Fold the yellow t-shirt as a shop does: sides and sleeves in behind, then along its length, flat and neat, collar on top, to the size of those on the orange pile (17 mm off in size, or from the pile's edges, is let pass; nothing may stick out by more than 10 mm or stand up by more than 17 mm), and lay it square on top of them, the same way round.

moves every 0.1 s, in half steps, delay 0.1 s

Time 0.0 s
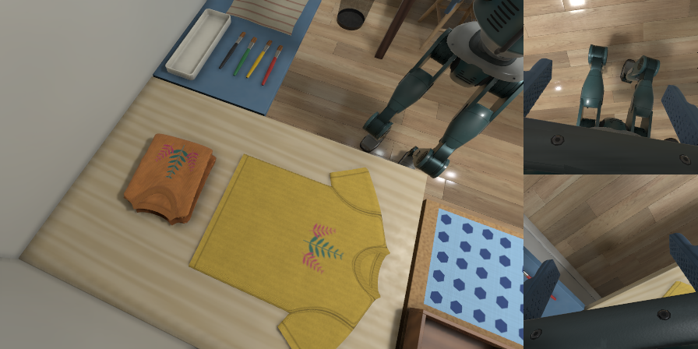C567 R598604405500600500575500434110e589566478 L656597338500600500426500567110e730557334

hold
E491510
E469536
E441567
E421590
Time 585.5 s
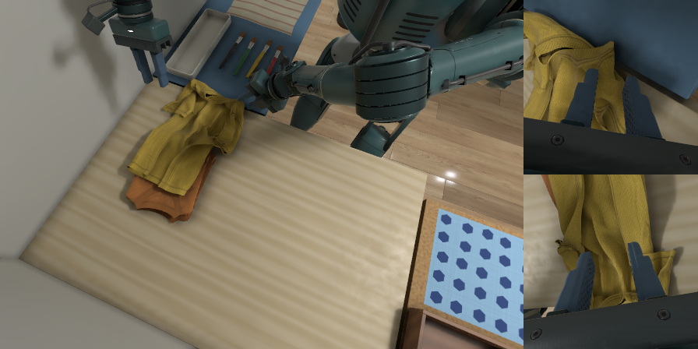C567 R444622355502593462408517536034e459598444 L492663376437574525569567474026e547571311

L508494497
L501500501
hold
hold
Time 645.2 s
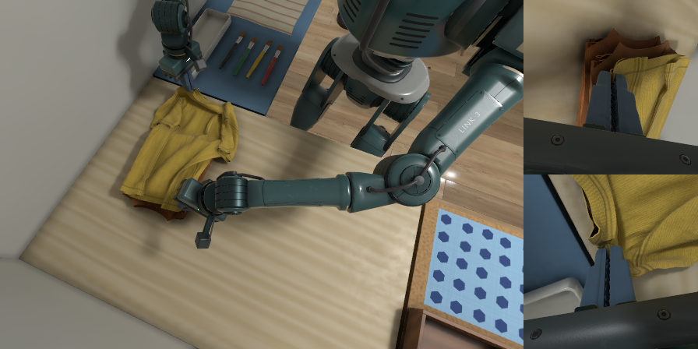C567 R450660383496600493451491413002e464591459 L456658294436576512429436530003e566607293

R503508514484498507500
R501510513484498510500
R503512511484496510500
R504512513483496508500
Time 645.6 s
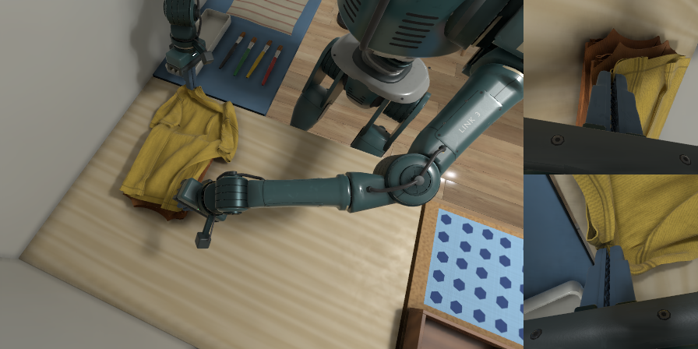C567 R451662386489597481453478414002e468585466 L456658294436576512429436530003e566607293

R501512513483498508500
R503512511483498508500
R503512511484498507500
R503512511484498507500
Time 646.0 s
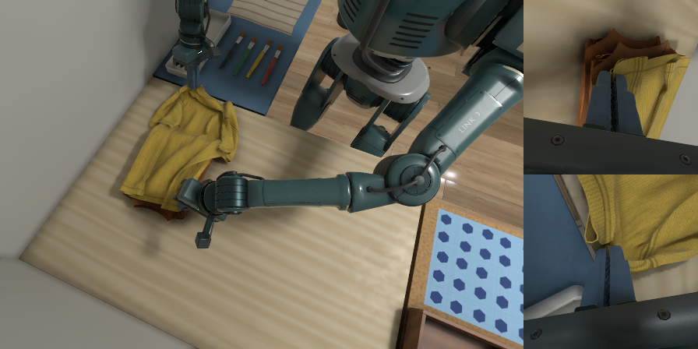C567 R451664388483593469457464417002e471580471 L456658294436576512429436530003e566607293

R503512511486498508500
R503512508487498507500
R503510506489500506500
R503506506490500504500
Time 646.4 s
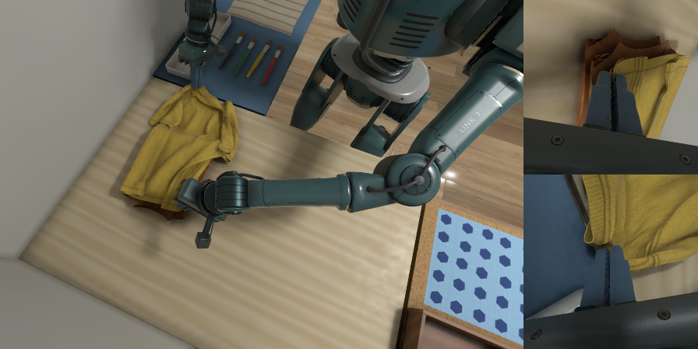C567 R452667390479589459460454421002e474576474 L456658294436576512429436530003e566607293

R503504506
hold
R500502500499500501500
hold
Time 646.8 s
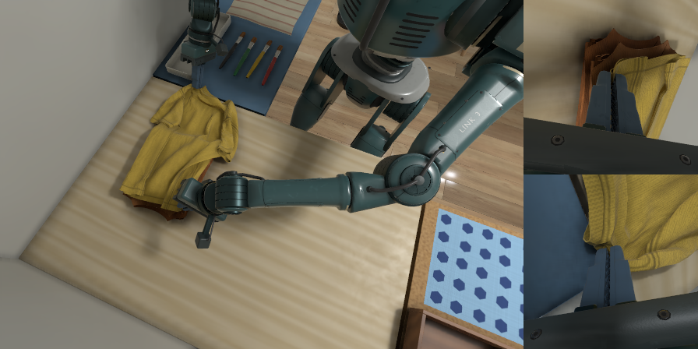C567 R452668391478587456461451422002e475575475 L456658294436576512429436530003e566607293

hold
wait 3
R500500500500500500508
R500500500499500499512
R499498501
